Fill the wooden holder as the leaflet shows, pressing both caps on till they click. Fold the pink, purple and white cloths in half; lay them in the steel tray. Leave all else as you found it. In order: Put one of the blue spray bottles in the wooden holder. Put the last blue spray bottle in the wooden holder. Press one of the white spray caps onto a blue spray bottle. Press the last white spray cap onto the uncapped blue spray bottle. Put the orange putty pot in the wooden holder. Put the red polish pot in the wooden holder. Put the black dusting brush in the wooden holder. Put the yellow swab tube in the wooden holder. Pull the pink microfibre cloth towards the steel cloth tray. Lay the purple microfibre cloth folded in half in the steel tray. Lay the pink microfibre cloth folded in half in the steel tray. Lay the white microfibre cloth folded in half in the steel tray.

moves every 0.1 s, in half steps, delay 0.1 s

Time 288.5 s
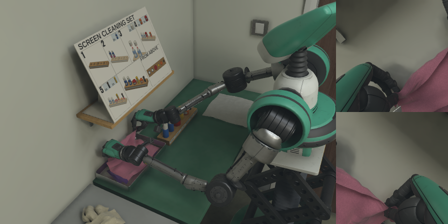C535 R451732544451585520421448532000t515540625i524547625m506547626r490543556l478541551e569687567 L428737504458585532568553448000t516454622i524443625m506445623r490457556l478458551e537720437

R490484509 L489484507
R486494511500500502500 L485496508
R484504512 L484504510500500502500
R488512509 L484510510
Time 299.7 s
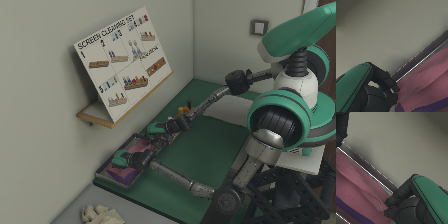C535 R469748533467594513413465534000t515540625i524547625m506547626r490543556l478541551e573694571 L442748494472594521574535442000t516454622i524443625m506445623r490457556l478458551e544722427

R500514500499500496500 L496514501497500497500
R493514506497500497500 L491516506
R491512506 L488514509
R491510506500500498500 L488512509500500498500
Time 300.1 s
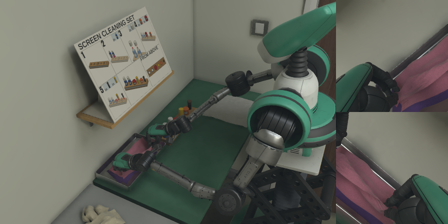C535 R469750534469594512412467535000t515540625i524547625m506547626r490543556l478541551e573695570 L441750494474594520575533442000t516454622i524443625m506445623r490457556l478458551e543722428

R492508502500500498500 L487506507498500499500
R495506503500500498500 L489502505498500499500
R497504503500500498500 L491502504
L495500503
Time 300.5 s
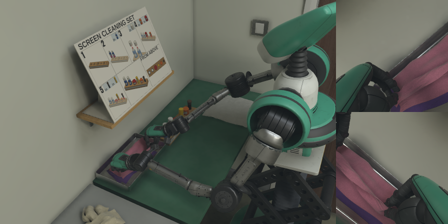C535 R467752534471595511412468535000t515540625i524547625m506547626r490543556l478541551e573695568 L439752495475595519575531442000t516454622i524443625m506445623r490457556l478458551e541721431

hold
hold
R500498500 L500498500t501488495
Rt502516493i498497498m500496496r500499502l500500501 L500496500t500494498i498505498m500502499r500501502l500501501
R500496500t501501498i500509501m501509499r500499503l501499505 L500494500t499507501i499497500m500495501r500501503l501502505
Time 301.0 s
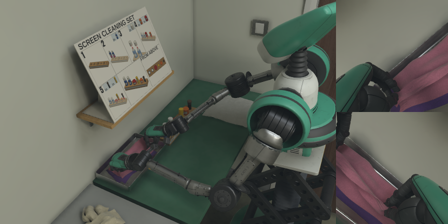C535 R467752535471595512412469535000t515540625i524547625m506547626r490543556l478541551e572695567 L438752496476595519575531442000t516454622i524443625m506445624r490457556l478458551e540721432

R502494500t500490499i501517501m501517499r500498508l501497506 L500494500t499516503i500492501m501490502r500502508l501502506
R504494499t500487500i501519501m500518500r500499505l501498507 L502494500t499518503i500492501m501490502r500502507l501502507
R505494497t499487501i499513499m500513501l500499504 L502494500
R507494496t500494500i499504499m500504500r500500502l500500503e500492508 L502492500t500505500i500498500m500498500r500501503
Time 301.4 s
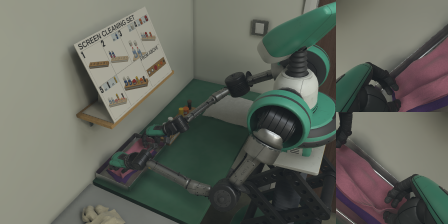C535 R467751534471595511412469535021t515529624i525566626m506566625r490541563l479539558e573695568 L438751496475595519575531442021t515471625i524435626m507435626r490460564l479461558e540721431

R511492495t500499500 L501486498l500500501
R517488492i500499500m500499500r500500502 L501480498
R518482490r500500502 L503476497
R518476488 L505472497
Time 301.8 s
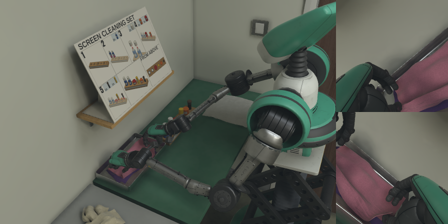C535 R470750533471595511412469535023t515528624i524566625m506566625r490541565l479539560e573694570 L438748495475595519575531442022t515472624i524435626m506435625r490460566l478461559e540721431

R518470490r500499501 L507470496
R514464490 L507468496
R511460493 L509468496
R507464496 L507474496
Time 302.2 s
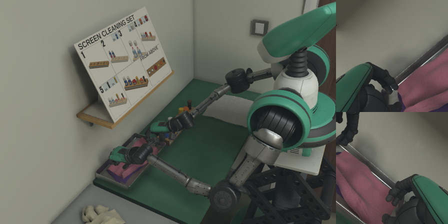C535 R473742531471595511412469535022t515528624i524566625m506566625r490540566l479539560e573692573 L440741495475595519575531442022t515472624i524435626m506435625r490460566l478461559e540720429

R505472497 L505480497
R501484498
hold
hold
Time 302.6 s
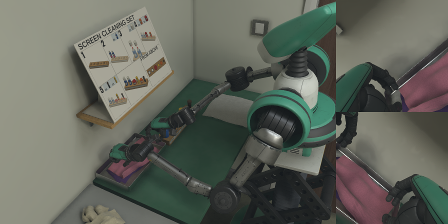C535 R474738531471595511412469535022t515528624i524566625m506566625r490540566l479539560e573691574 L441739494476595519575531442022t515472624i524435626m506435625r490460566l478461559e540719428

R500498500
Rt500497500i500503500m500503500
R497500503500500498500t500491500i500509500m500509500
R492504508497500497500t500486500i500514500m500514500
R488506511497500495500t500483500i500517500m500517500
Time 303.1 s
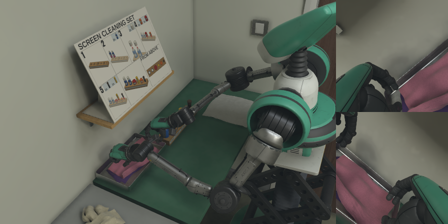C535 R473739531472595511411470535038t515521624i524574625m506574625r490540566l479539560e573691574 L441739494476595519575531442022t515472624i524435626m506435625r490460566l478461559e540719428

R488508511496500493500t500482500i500517500m500518500
R484510512496500491500t500484500i500515500m500515500e492490492
R485512514496500491500t500489500m500510500
R483514514496500491500
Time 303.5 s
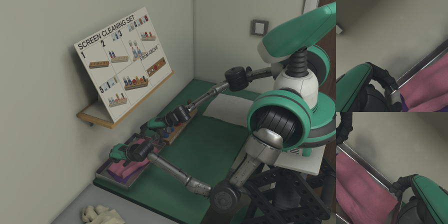C535 R470741534478597508410477536077t515501625i524593625m506593625r490540566l479539560e572690573 L441739494476595519575531442022t515472624i524435626m506435625r490460566l478461559e540720428

R484516512496500491500
R484518512496500491500
R486520511498500490500
R488522511498500492500
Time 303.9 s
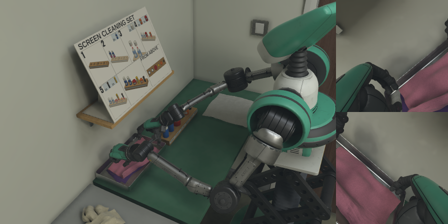C535 R467745536485599506408484537081t515499624i524594625m506595625r490540566l479539560e570689569 L441739494476595519575531442022t515472624i524435626m506435625r490460566l478461559e540720428

R492524508496500493500
R495524503
R498522500
R502518500
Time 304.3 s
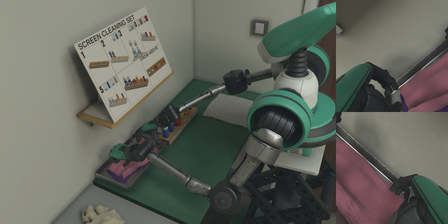C535 R466750537489599504408488537081t515499624i524594625m506595625r490540566l479539560e570690565 L441739494476595519575531442022t515472624i524435626m506435625r490460566l478461559e540720428

R502516500
R502514500
R502510500
R500506500
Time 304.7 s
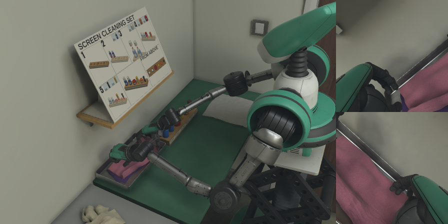C535 R466753537489599504408488537081t515499624i524594625m506595625r490540566l479539560e570692565 L441739494476595519575531442022t515472624i524435626m506435625r490460566l478461559e540720428

R500502500
hold
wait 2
R504504499
R506510499
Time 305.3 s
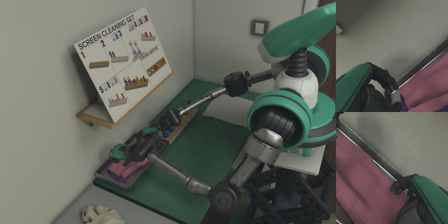C535 R466753537489599504408488537081t515499624i524594625m506595625r490540566l479539560e570692564 L441739494476595519575531442022t515472624i524435626m506435625r490460566l478461559e540720428

R505514497
R503512497
R501508498
R502504500
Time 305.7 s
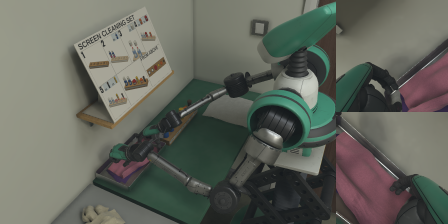C535 R467756536489599504408488537081t515499624i524594625m506595625r490540566l479539560e570693564 L441739494476595519575531442022t515472624i524435626m506435625r490460566l478461559e540720428

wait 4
Rt501500500
L500498500
hold
hold
R499504502t501499500
R495504505
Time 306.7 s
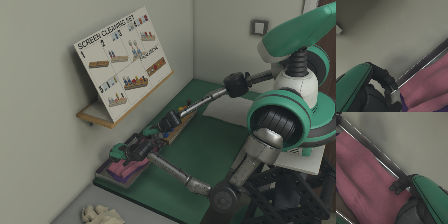C535 R467756537489599504408488537080t515499624i524594625m506595625r490540566l479539560e570693564 L441739494476595519575531442022t515472624i524435626m506435625r490460566l478461559e540719428

R492504508
R490504509
R490504509t500502500
R490504511t500503500
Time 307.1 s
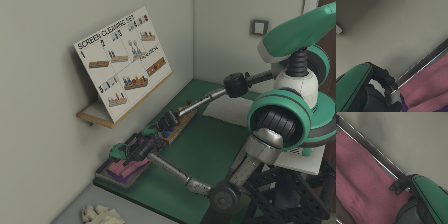C535 R465756538489599504408489537083t516496624i524594625m506595625r490540566l479539560e570693562 L441739494475595519575531442022t515472624i524435626m506435625r490460566l478461559e540719428

R488504511t499504500
R488504511
R490504509t499504501
R494502508t499504501
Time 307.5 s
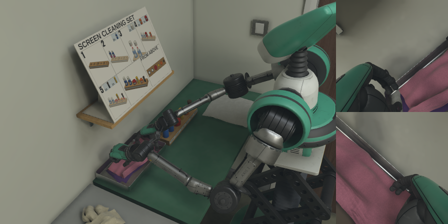C535 R463756540489599504408489537082t515497624i524594625m506595625r490540566l479539560e569692560 L441739494475595519575531442022t515472624i524435626m506435625r490460566l478461559e540719428

R495498505
R497490503
R498476499t500503500
R499464496t501500500
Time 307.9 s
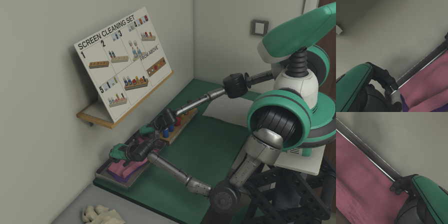C535 R463754540489599504408488537079t515501625i524594625m506595625r490540566l479539560e569692561 L441739494476595519575531442022t515472624i524435626m506435625r490460566l478461559e540720428

R503456493t500498500
R502454489
R501454487t500498500
R503460487
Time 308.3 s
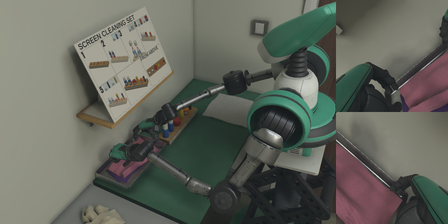C535 R463745538488599504408488537080t515499625i524594625m506595625r490540566l479539560e568689564 L441739494476595519575531442022t515472624i524435626m506435625r490460566l478461559e540719428

R502476491
hold
hold
hold
R506506501500500498500t500505500i500495500m500495500
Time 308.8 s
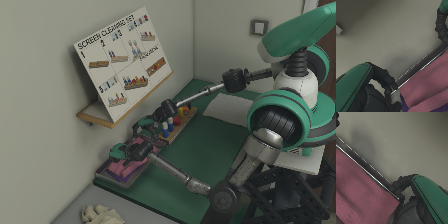C535 R463742537489599504408488537080t515499625i524594625m506595625r490540566l479539560e568688564 L441739494476595519575531442022t515472624i524435626m506435625r490460566l478461559e540719428

R513512501499500496500t500510500
R517522502499500494500i500495500m500495500e504502509
R517526504498500492500t500503500i500495500m500495500
R515530505496500493500t500502500i500495500m500495500
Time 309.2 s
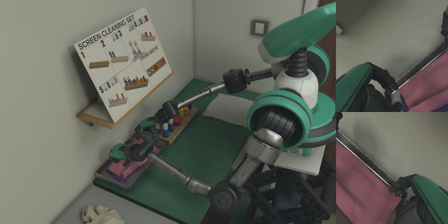C535 R466745537492600504408491537067t515508625i524589625m506590625r490540566l479539560e569688565 L441739494476595519575531442022t515472624i524435626m506435625r490460566l478461559e540719428

R513534503497500495500t500502500i500498500m500499500
R509534502499500496500t500510499i500496500m500496499r500500498l500501498
R506532501t500499500i500499500m500499500r499500500l500501500
R504524499t500507500i500495500m500494500r500500499l500500499
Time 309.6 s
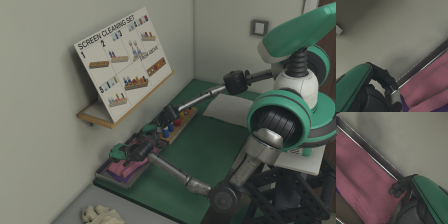C535 R468752538495600502407495537057t515513624i524584625m506585625r490540565l479539559e570691565 L441739494476595519575531442022t515472624i524435626m506435625r490460566l478461559e540719428

R502520500t500496500i500501500m500500501r500500501l500500501
R502510501
Rr500500501
hold
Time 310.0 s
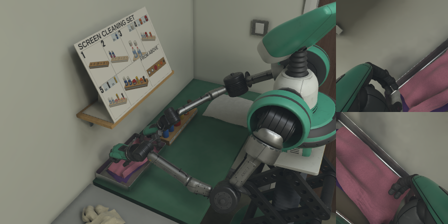C535 R468755538495600502407495537059t515510624i524584625m506584626r490540566l478539560e570692564 L441739494476595519575531442022t515472624i524435626m506435625r490460566l478461559e540719428

R500500500
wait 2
R500504500
R500508500
R500512500
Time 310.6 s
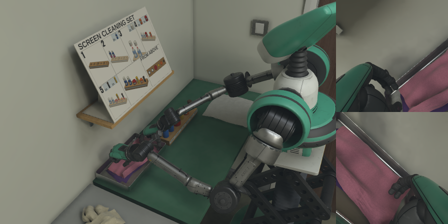C535 R468756538495600502407495537060t515509624i524584625m506584626r490540566l478539560e570693564 L441739494476595519575531442022t515472624i524435626m506435625r490460566l478461559e540719428

R500510500
R502512500
R502510500
hold
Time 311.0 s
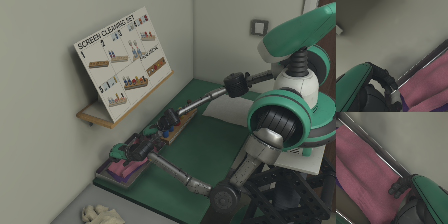C535 R468756538495600502407495537060t514509624i524584625m506585625r490540566l478539560e570693563 L441738494475595519575531442022t515472624i524435626m506435625r490460566l478461559e540719428

R500508500
hold
Rm500501500
Rt501500501
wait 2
Rt502499500
hold
R500508500t501499500i500499500
R499508502t501508500i500495500m500496500r500500499l501500499
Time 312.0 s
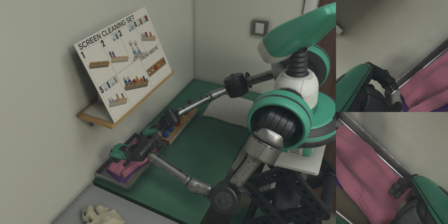C535 R468756538496600502407495537061t514509624i524584625m506585625r490540566l478539560e570693563 L441739494475595519575531442022t515472624i524435626m506435625r490460566l478461559e540719428

Rt501516499i499491500m500492499r500500497l501500497
R497508503t502523497i499489499m500489498
R497508505t502522496i499489499m500488498r500500497
R497506505i500490499m500490499r500500497l501500498
